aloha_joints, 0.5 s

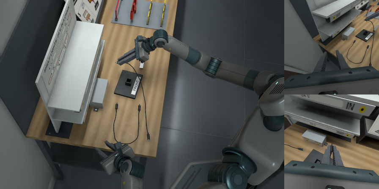R joints 49 15 -29 86 -134 75 -9, 815 -65 958, 55 51 -66, 67 -74 -1, 11. L joints 119 86 -126 139 45 -49 -122, 553 373 1026, 74 -18 -64, -23 -97 0, 38. Torso joints 707. Base. Camera 149 732 2371, 28 -43 -86, -79 -61 5
[2.071, 1.496, -2.196, 2.431, 0.788, -0.856, -2.135, 0.30, 0.864, 0.266, -0.502, 1.499, -2.338, 1.302, -0.158, 0.09, 0.707, 0.000, 0.000, 0.000]

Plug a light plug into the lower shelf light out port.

[2.071, 1.496, -2.196, 2.431, 0.790, -0.857, -2.136, 0.30, 0.949, 0.209, -0.508, 1.325, -2.511, 1.233, -0.025, 0.00, 0.707, 0.000, 0.000, 0.000]
